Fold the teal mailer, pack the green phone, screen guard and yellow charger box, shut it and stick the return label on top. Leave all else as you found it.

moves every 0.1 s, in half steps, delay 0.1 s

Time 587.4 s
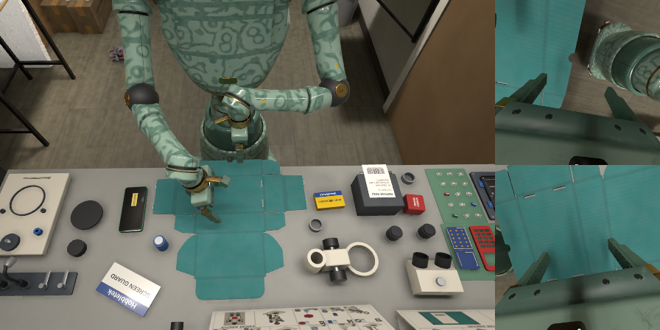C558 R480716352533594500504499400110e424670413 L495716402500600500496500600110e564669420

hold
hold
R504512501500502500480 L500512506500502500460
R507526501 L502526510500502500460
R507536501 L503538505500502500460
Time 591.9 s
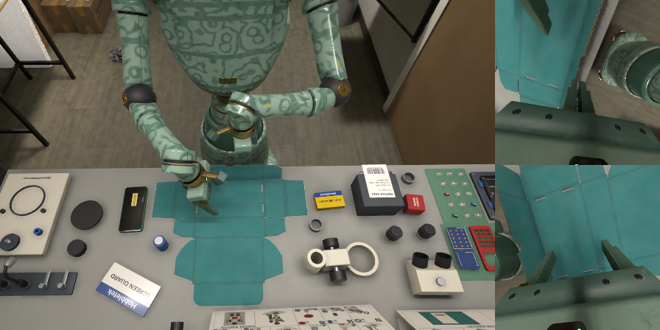C558 R478711354536593498494500400081e421672415 L497710385498599490485510598004e564666417

R473478537510586485493e464544565 L532492507497412524512e546516538
R470492543513596482500e468548579 L532498507496406526500e544518544
R469498547513598482494e477548586 L534500506496404526506e543520548
R469500547513598482500e492544591 L537500506497404527500e539520553
R466500547512598484493e506540593 L539500505497404527506
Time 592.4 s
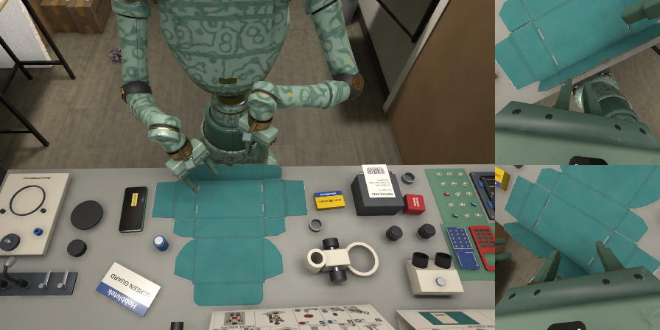C558 R470706364539589476426516435067e412683432 L506708387487597479416501555022e576670427

R465500549510598482500e520536595 L540500503496404526500
R463500550510598482494e537530597 L541502505496404526507
R461502551512598484500 L541502505496406526500
R461500551512600484493 L543502506496406526506
R459502552512600484500 L543500506496404526500
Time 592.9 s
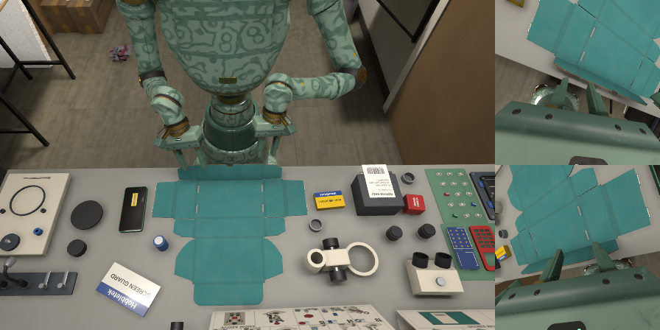C558 R460707377523587457408533518048e419691457 L517708388489593464407478471041e583675442

R462502552512596484496e554500569 L543500506496406526503
R466502545509582487500e521498543 L537502506496422520500
R472500534507562493500e503500524 L527502505497442516500
R486500519504534496500e501500511 L514502502498468509500
R496500507501512499500e500500503 L506500500499488501500
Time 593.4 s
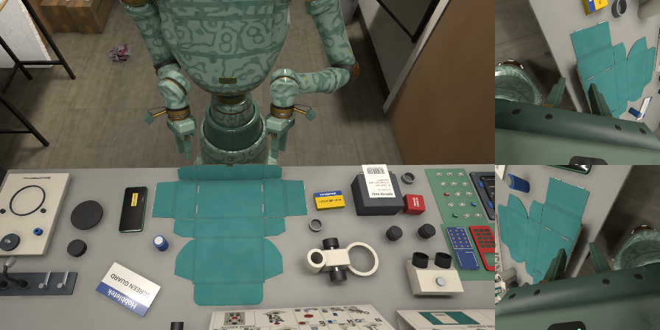C558 R451707388502590456448539576043e429692473 L526709390500590456452462421044e581681455

hold
hold
hold
hold
R497522476503506500500 L500522473503498503500
R496544454505512497500 L500546449504496504497
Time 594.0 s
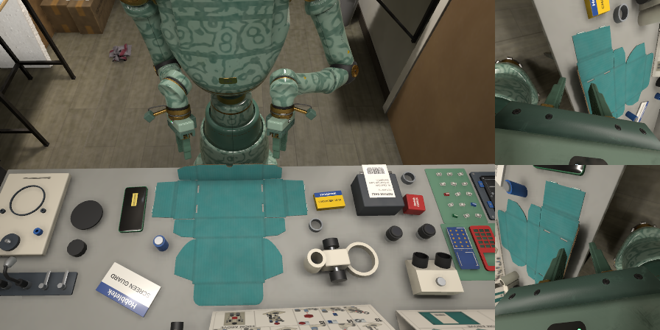C558 R451707388501590456449539577043e429692473 L526709390501590456453462420044e580682456

R494550455504512496500 L501552453503496503500
R497542473500508497490 L501544472500496503493
R498530490498508496500e481500494 L499530489499492504500
R500518494500510494478e490500496 L500518494500490506478
R499508492500508497500 L498508493500492506500
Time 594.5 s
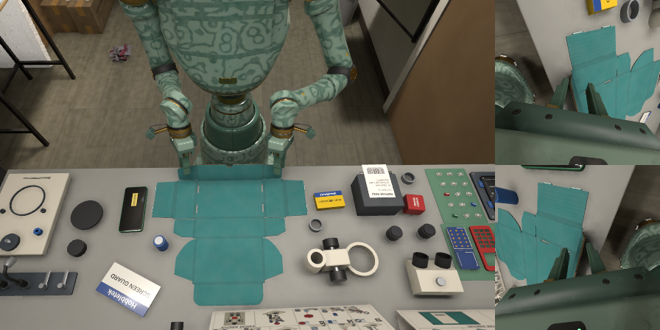C558 R451718380500591458458538582033e427692467 L526720381501591458459462417034e578682453

R502500491499502499488 L499498489499496501488
R505492488499486507500 L493490481498514493500
R502496483503466518500 L489494477500536482500
R510494477502442528500 L480492472501558472500
R517492478501426535500e457494446 L476490473499574465500e505472440
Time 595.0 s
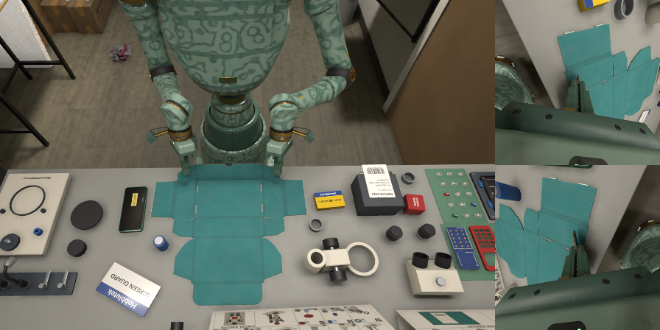C558 R452718377501591458450537578002e425692464 L525719377500591458451463421002e577681449

R523494483501420541500e454490443 L469492478499582462500e505470440
R526494488500420540500e460488446 L465494485499584462500
R529496494501420538500e464486450 L463498494499584462500
R531498498501418538500 L462500501499582465500
R531502501502418540500 L461504505499582465500
